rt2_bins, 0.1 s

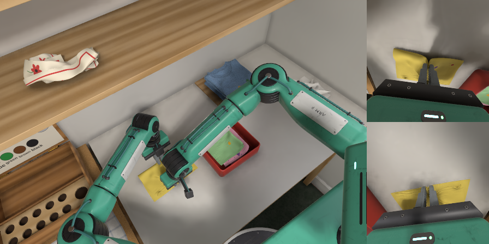R 499 153 15, 14 2 -99, -10 100 0, 9. L 601 165 45, -17 -1 -98, 9 -100 -1, 6. Base. Camera 134 279 938, 52 -26 -81, -53 -84 -7

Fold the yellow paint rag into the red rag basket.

0 127 128 132 128 128 128 242 128 128 130 128 128 128 239 128 128 128
